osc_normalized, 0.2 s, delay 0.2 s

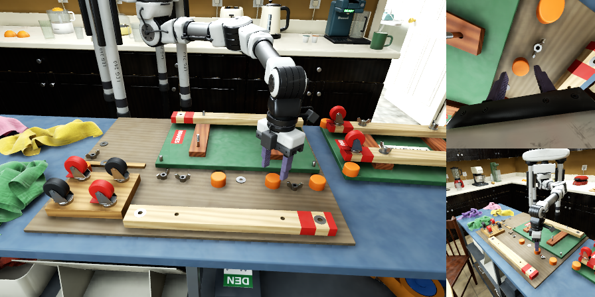R 913 15 862, 0 0 -100, 100 3 0, 55. Base. Camera 1288 -400 1263, -70 47 -54, 55 83 2

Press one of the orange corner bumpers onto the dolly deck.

[0.000, -0.001, -0.079, 0.011, -0.006, -0.003, 0.01, 0.000, 0.000, 0.000]
